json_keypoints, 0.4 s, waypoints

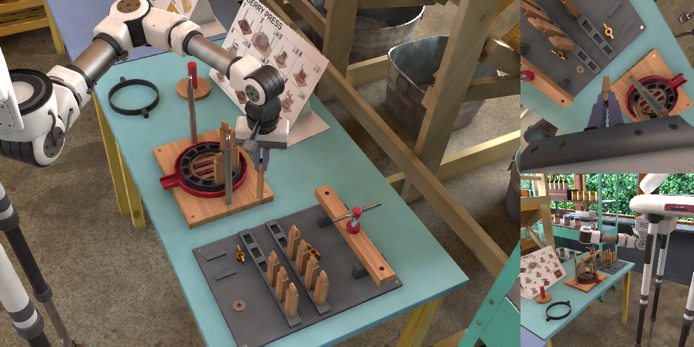R 690 -91 194, 0 -1 -100, -87 50 0, 6. Base. Camera 276 -909 1135, 31 61 -73, 91 -42 3
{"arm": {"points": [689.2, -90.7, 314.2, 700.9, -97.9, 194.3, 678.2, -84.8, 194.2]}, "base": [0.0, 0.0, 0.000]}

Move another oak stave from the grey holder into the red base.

{"arm": {"points": [686.3, -8.9, 319.3, 693.6, -16.7, 199.3, 680.2, -1.6, 199.2]}}
